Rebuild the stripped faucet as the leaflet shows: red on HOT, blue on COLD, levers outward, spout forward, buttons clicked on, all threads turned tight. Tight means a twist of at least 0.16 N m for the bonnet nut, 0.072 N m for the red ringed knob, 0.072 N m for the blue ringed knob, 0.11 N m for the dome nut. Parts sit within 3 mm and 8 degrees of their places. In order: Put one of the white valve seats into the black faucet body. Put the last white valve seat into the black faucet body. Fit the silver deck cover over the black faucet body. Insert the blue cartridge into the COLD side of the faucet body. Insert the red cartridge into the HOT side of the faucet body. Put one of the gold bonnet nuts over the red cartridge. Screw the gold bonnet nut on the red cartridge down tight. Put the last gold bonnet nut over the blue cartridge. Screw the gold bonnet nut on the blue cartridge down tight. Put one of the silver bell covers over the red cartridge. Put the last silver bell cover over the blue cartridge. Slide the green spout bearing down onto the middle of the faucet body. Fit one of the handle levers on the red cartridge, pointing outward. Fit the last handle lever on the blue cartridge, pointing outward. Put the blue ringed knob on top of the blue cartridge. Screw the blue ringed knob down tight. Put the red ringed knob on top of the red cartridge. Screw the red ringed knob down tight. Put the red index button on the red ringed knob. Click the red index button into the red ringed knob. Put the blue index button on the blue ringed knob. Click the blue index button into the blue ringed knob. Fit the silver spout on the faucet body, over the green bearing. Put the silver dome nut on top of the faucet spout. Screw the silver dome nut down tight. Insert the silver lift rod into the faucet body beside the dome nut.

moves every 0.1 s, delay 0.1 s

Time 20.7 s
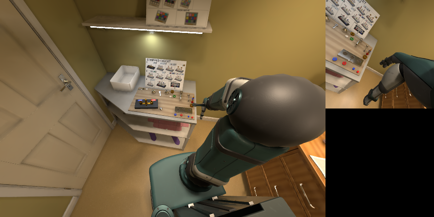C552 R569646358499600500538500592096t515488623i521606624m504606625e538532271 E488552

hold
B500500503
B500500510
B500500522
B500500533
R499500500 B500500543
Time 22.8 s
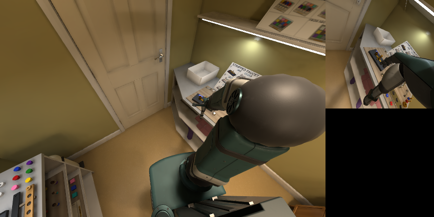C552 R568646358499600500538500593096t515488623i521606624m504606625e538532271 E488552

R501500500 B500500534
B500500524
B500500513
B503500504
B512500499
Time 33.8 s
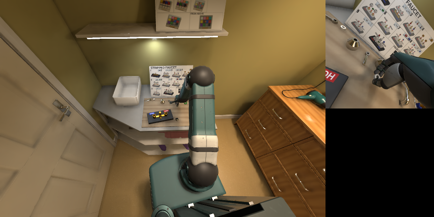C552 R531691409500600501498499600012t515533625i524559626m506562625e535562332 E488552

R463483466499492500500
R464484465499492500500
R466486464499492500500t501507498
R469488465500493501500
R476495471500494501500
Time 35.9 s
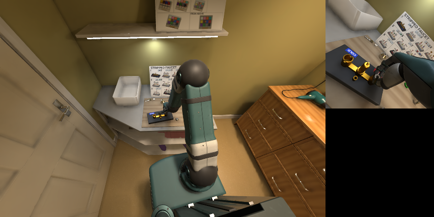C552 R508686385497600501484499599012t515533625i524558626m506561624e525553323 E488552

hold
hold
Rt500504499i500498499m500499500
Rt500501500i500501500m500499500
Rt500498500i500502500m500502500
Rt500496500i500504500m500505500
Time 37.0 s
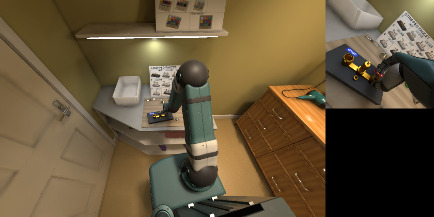C552 R508687384497600500484499599030t515525625i524568626m506573625e525554323 E488552

hold
hold
hold
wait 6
R497494506500500500500t500498500i500502500m500502500
R494489514500499500500
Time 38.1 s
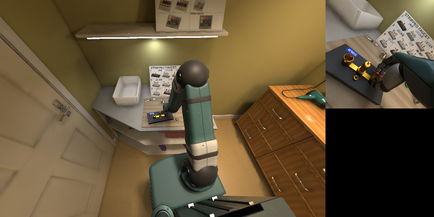C552 R508687384497600500484499599027t515526624i524568625m506568625e525554323 E488552

R487490527500498500500
R481494539500497499500
R478497546500496499500
R476498547500496499500
R475498547500496499500
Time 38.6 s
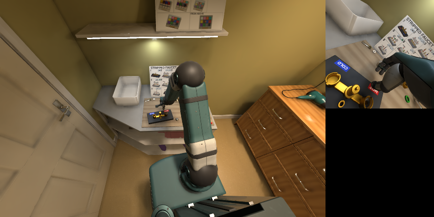C552 R499683402498600500479500598031t515524624i524570625m506570625e521559327 E488552

R474498547501497499500
R473498547501497500500
R473499546501497500500
R474502544501496499500
R476505539501497499500
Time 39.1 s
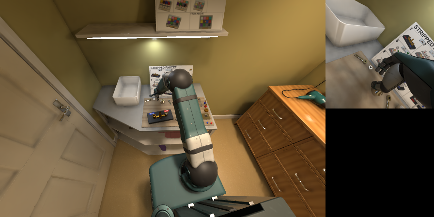C552 R487682425499600499474500596031t515524624i524570625m506570625e517570336 E488552

R483509526501498500500
R490512514501499500500
R496509505
hold
hold
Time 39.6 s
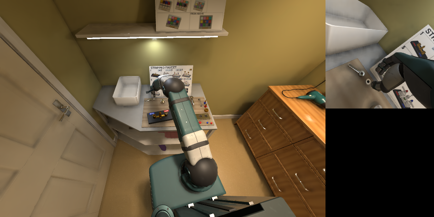C552 R479686437500600500470500595031t515524624i524570625m506570625e513584342 E488552

hold
hold
R501508500
R501517499
R501525499
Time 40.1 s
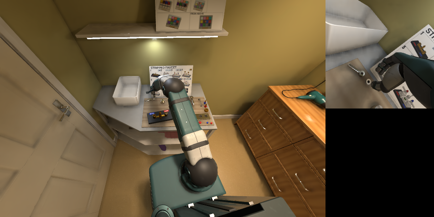C552 R480688437500600500470500595031t515524624i524570625m506570625e513584342 E488552

R501527499
R502523499
R501517500
R500509500
R500503500
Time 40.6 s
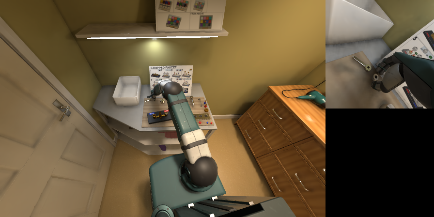C552 R480699437500600500470500595031t515524624i524570625m506570625e513592345 E488552

hold
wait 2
Rt501504500i500496500m500496500
hold
Ri500496500m500496500
Rt500503500i500496500m500496500
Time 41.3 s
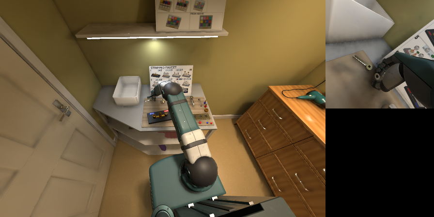C552 R480700437500600500470500595023t515528624i524566625m506566625e513592345 E488552

Ri500496500m500496500
Rt500503500i500496500m500496500
Rt500503500i500496500m500495500
Rt500503500i500496500m500495500
Rt500503500i500496500m500495500
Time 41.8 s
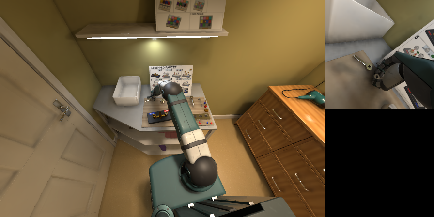C552 R480700437500600500470500595015t515531624i524561625m506560625e513592345 E488552

Rt500498500m500501500
Rt500504499i499499500m500499499
Rt500507498i499499499m500498498
R500497496
R500491490t501505499m500497499
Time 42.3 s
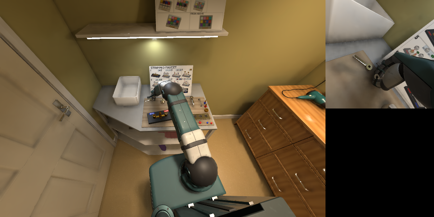C552 R480700436500600500470500595013t515532624i524559625m506559625e513591344 E488552

R499485478500499500500
R499484464500498500500
R499484454500497500500t500504499
R500484450500497500500t500505499i500497499
R501484449499497500500t500506499
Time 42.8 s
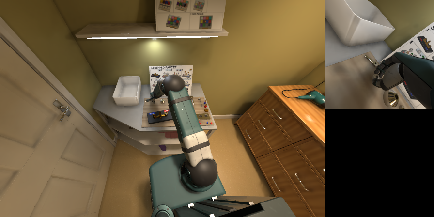C552 R480692418500600501467499594013t516531624i524559625m506559625e512573336 E488552

R503485448499497500500m500497499
R504485448499497500500
R504485449499497500500
R504487451499497500500
R505489453499497500500
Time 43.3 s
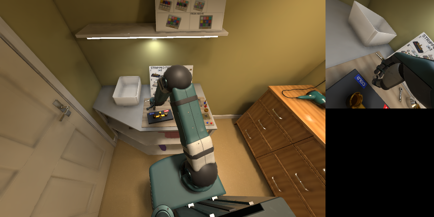C552 R482685393500600501463499593013t515532624i524559625m507559625e513559325 E488552

R505494462
R503501475499499500500
R501505487
R500504495
hold
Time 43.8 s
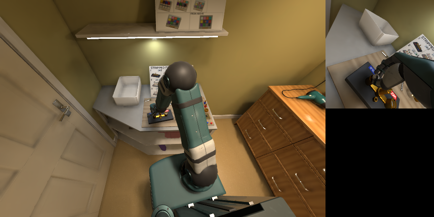C552 R483684379500600500460499592013t515532624i524559625m507559625e514552318 E488552

hold
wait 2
R500501501500498498500
R501502501500497497500
R501502500500497497500
R500503500500497498500
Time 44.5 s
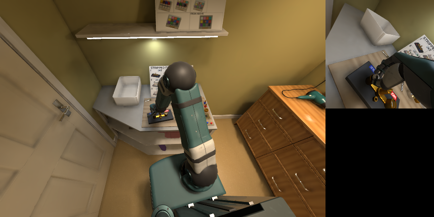C552 R484684379502600500458501591013t515532624i524559625m507559625e514553318 E488552

R500506500500498498500
R500508500
hold
R500503499500500500500
hold
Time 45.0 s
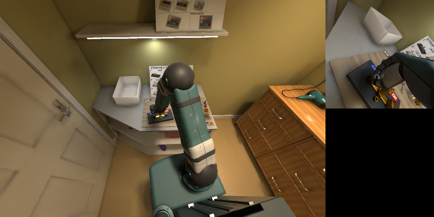C552 R484686379504600500455502589012t515531624i524559625m506558624e513554320 E488552

hold
hold
Rt500506498i499499500m500499500
Rt500502499i500499500
Rt500499500i500501500m500501500
Rt500497500i500503500m500503500
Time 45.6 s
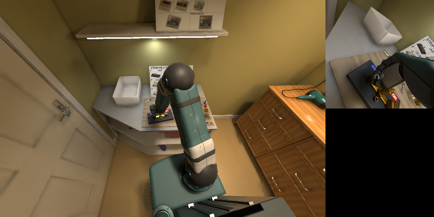C552 R484686379504600501455501589013t516531624i524559625m506558624e513554320 E488552

R500502500t500496500i500506500m500506501
Rt500495500i500508501m500510502
Rt500498500i500506500m500512502
Ri500503500m500512503
Rm500505501
